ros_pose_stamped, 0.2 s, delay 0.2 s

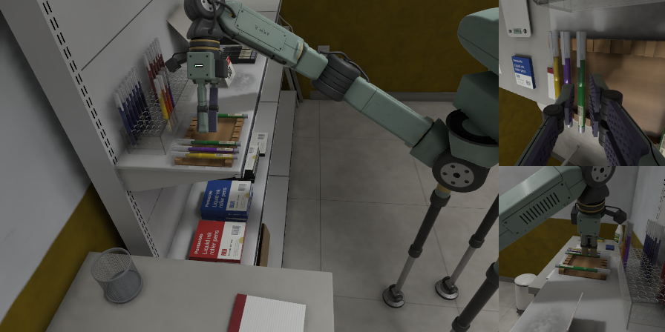R 807 -109 282, 16 50 -85, -26 -81 -53, 17. Base. Camera 786 532 728, -8 -73 -68, -98 17 -7
pose: {position: {x: 0.8069, y: -0.1088, z: 0.2816}, orientation: {x: -0.950, y: 0.150, z: -0.042, w: 0.272}}
gripper: {position: 0.0169}
base: {forward: 0.0000, left: 0.0000, turn_left: 0.000}

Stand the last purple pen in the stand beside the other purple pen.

pose: {position: {x: 0.8070, y: -0.1074, z: 0.2807}, orientation: {x: -0.950, y: 0.151, z: -0.042, w: 0.272}}
base: {forward: -0.0001, left: 0.0001, turn_left: 0.000}
